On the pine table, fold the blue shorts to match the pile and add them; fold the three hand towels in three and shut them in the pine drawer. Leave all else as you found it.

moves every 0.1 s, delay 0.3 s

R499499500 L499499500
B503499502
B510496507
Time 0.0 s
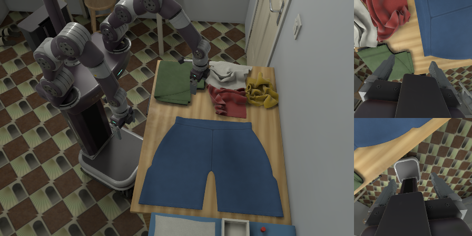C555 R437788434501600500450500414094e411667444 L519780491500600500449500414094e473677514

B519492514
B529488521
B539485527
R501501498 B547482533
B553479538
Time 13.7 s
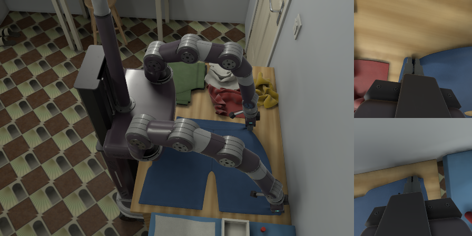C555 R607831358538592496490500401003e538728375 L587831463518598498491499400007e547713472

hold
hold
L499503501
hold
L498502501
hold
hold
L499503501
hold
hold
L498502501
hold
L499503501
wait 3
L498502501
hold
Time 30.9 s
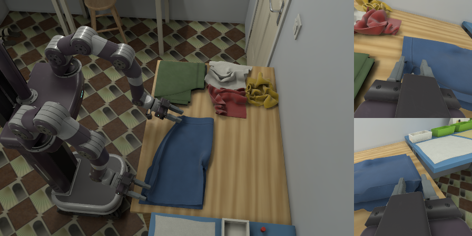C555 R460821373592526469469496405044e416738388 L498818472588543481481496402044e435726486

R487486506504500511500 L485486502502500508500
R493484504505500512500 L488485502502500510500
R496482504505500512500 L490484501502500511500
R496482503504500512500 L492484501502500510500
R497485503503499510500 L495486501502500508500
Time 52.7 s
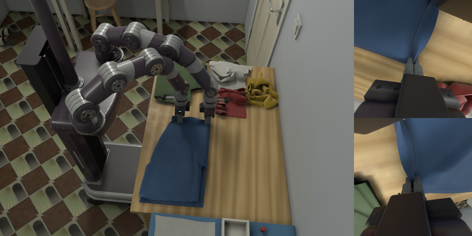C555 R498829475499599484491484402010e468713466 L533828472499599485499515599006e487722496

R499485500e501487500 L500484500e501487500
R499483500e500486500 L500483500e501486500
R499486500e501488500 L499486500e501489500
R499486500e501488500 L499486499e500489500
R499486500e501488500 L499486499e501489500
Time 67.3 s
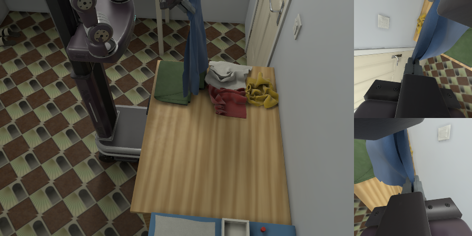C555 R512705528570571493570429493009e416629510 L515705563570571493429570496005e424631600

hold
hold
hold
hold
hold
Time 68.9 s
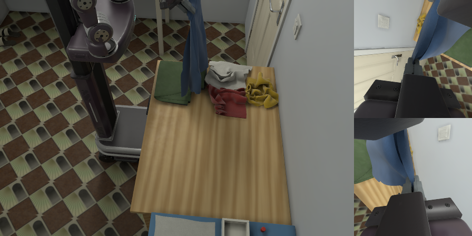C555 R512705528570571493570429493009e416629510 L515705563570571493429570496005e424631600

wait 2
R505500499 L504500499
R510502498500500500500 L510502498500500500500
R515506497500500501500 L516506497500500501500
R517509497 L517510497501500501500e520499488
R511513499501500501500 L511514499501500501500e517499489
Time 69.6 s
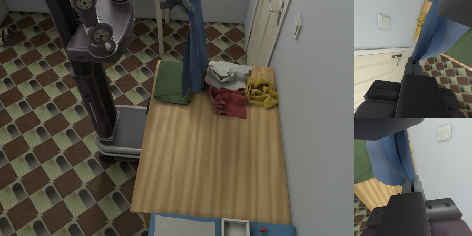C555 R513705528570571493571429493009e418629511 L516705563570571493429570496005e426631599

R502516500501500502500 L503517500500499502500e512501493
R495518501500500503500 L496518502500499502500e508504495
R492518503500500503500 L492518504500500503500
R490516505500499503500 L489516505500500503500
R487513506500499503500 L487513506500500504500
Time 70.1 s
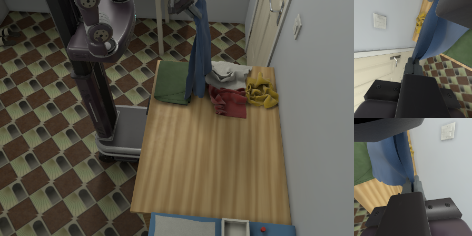C555 R519712527568573494573432492009e426631513 L522712562568573494426568497005e434632595

R483511507500500504500 L483511508501500504500
R479510509501500504500 L479510509501500504500
R477509509501500504500 L477510509500500504500
R477509509500500504500 L477509509500500504500
R478510508500500505500 L478509508501500505500
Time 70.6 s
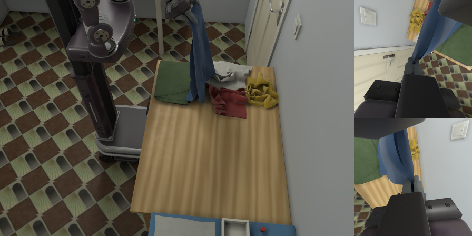C555 R513720530563577494577437493009e426631514 L516720565563577494422563497005e432632596

R480509508501500505500 L480510508501500505500
R481509507501500505500 L481510507501500505500
R481509507501500505500 L481510507500499505500
R480509506500500505500 L480509507500499505500
R480509506500500505500 L480509507501500505500
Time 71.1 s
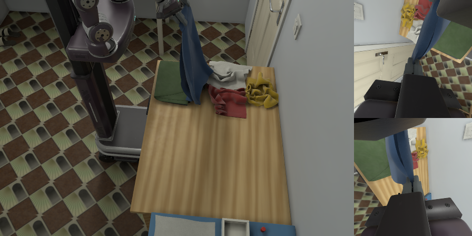C555 R502725535557582495582443492007e424631514 L505725569557582495418557498005e428631598

R479509507501500505500 L480509507501500505500
R480508507501500504500 L481508507500500505500
R484506505500500504500 L484506505500500504500
R489504503 L489504503
R494502501 L494502501
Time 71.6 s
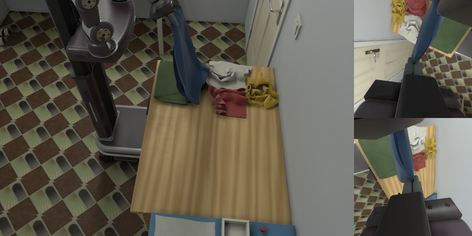C555 R492730539550587495586450491007e422631515 L495730573550587496413550498005e425630600

R498501500501500501500 L498501500500500501500
L499500500
hold
R499499500
hold
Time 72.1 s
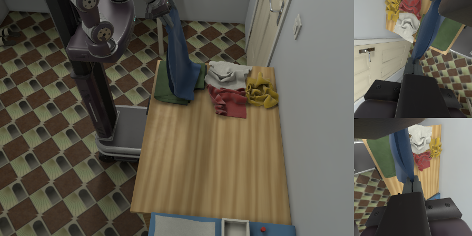C555 R488732540547588496588453491007e422631515 L491732574547588496412547498005e424630600

hold
hold
hold
hold
hold
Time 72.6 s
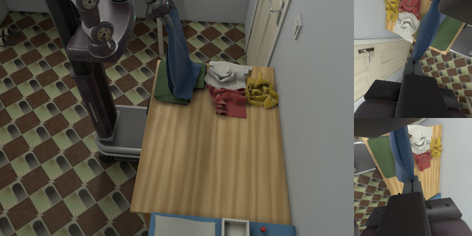C555 R488732540547588496588453491007e422631515 L491732574547588496412547498005e424630600

hold
hold
hold
hold
hold
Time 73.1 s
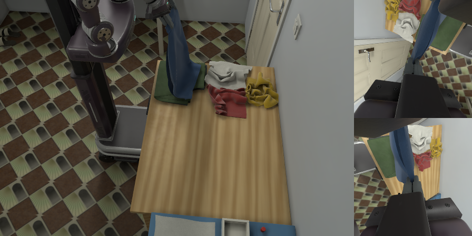C555 R488732540547588496588453491007e422631515 L491732574547588496412547498005e424630600

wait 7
R495500500500500502500 L495500500501500502500
R490501500500500504500 L490501500501500504500
R483502501500500506500 L484503501501500507500
R478504501500500509500 L478505501501500509500
R476505501501500510500 L476507501501500510500
R476507501501499510500 L476508501501500510500e498500502
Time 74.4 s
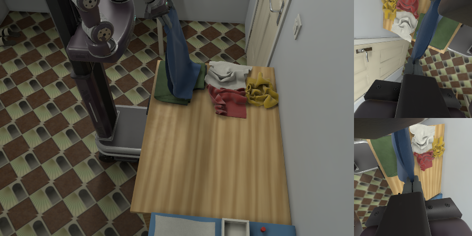C555 R484733540542590496590457491007e421630515 L487733575542591497409542498005e424629600

R475508501501499510500 L476509502501500510500e497502502
R474509501501500511500 L475509502501500511500e499502501
R476509502501501512500 L475510502501500512500e504500498
R479512501501500512500 L478512501501500511500e508500495
R486514501501500510500 L485515501500500509500e513503493
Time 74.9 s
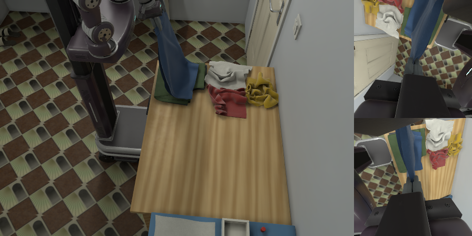C555 R471737541526597498596474491007e420629514 L475737575526597498403526499005e423629601

R491516500501500507500 L491517501500500508500e516505491
R495518500500500506500 L496519500501500506500
R496521499500500505500 L497521500501500505500
R497524500501500505500 L497524501500500505500
R498525500501500504500 L498525501500500504500
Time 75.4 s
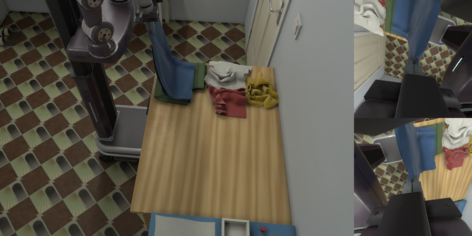C555 R465745541511599499599489491007e426631519 L468745576511599499401511499005e430630597

R498520499500500503500 L498521501500500503500
R499514499500500502500 L498515500500500502500
R499507499 L498507500
hold
hold
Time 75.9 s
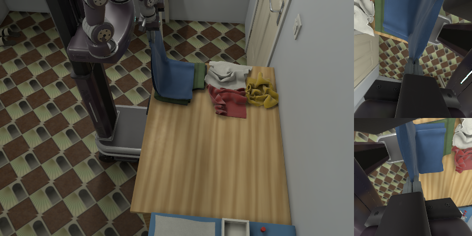C555 R464756541504600499600496491007e437636525 L467757576504600500400504499005e443635589

R498499500
R499499500500500501500
hold
L500500500
hold
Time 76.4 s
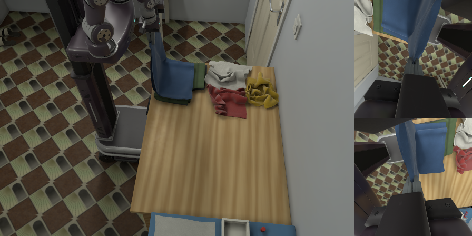C555 R464757541503600499600496491007e438637526 L467757576504600500400504499005e443635589

hold
hold
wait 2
R505500499 L505500500501500501500
R511502499 L511501499
R519504498500501501500 L520503498500500501500e513506498
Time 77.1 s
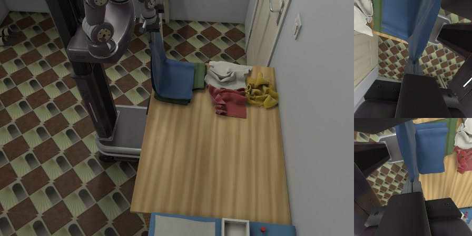C555 R464757541503600500600497491007e438637526 L467757576504600500400504499005e444635589

R525505498 L526505497500500501500e518509498
R527506498500500501500 L528507497e521510496
R527507498500500501500 L527508497500500501500e523510495
R525509498500500501500 L525509498500500501500
R525510498500500501500 L525509498
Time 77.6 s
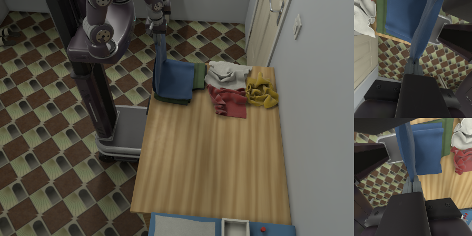C555 R474760541501600500600498491007e445640526 L478760575501600500400501499005e452639587

R524510497500500501500 L524510498501500501500
R524511497500501502500 L524510497501500502500
R523512498501501502500 L524512497500500502500
R523514498501500502500 L523514498500500502500
R522515498 L522516498
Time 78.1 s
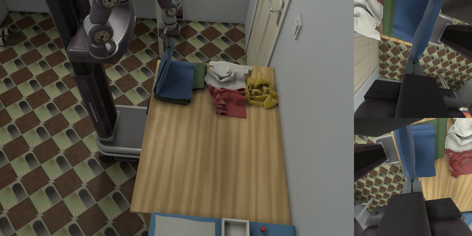C555 R488765539498600500599502490007e457647527 L491765574498600501400498499005e464646585

R522516498500500501500 L521517498500500501500
R521517498500500502500 L521517498500500502500
R520518498500500502500 L521518498500500502500
R519519498500500502500 L520519498500500502500
R519519498500500502500 L518519498500499502500
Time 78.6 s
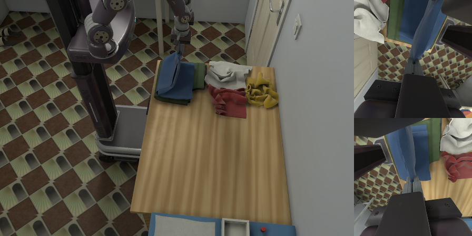C555 R500774538493600501599507490007e469658527 L504774573493600501400493499005e476656583

R519519498500500502500 L518519498500500502500
R518519498500500502500 L517519498501500502500
R517520498501500502500 L517520498501500502500
R517521498501500502500 L517521499500500502500
R516522498500500502500 L516522499500500502500
